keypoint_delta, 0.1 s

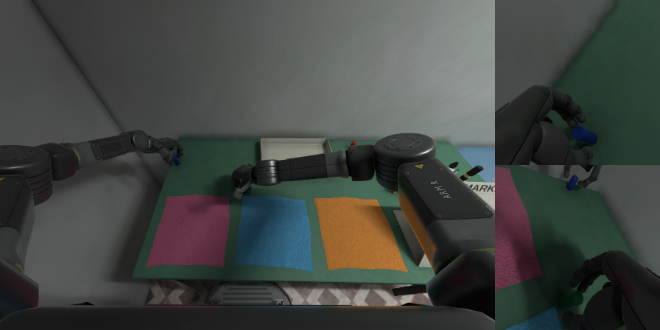R -19 643 387, 0 100 -1, -66 1 75, 33, tips 15 23 125, 24 71 126, 7 71 125, -10 40 66, -21 39 59. L -315 642 534, 0 100 0, -43 0 -90, 33, tips 15 -23 124, 24 -70 126, 7 -71 126, -10 -40 66, -21 -39 59. Base. Head 0 52. Camera 678, 0 79 61, 100 0 0

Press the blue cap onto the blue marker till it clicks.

R500502500497500504503499497t500499500i500500500m500500500r500500500l500500500 L500502500502500504499500496t500500501i500500500m500500500r500500500l500500500 B500500500
